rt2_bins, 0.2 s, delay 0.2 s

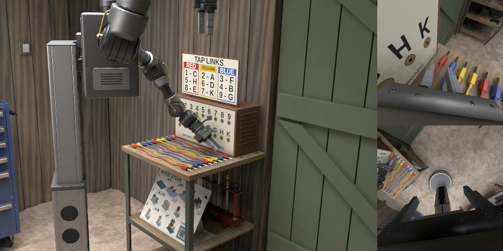R 378 -77 1444, 0 0 -100, 0 -100 0, 110. L 577 409 848, 64 -43 -64, -62 -77 -10, 28. Base. Camera 0 -1576 1510, 20 94 -26, 98 -21 2

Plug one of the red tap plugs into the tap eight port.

0 128 128 128 128 128 128 0 140 121 126 128 128 127 189 128 128 128
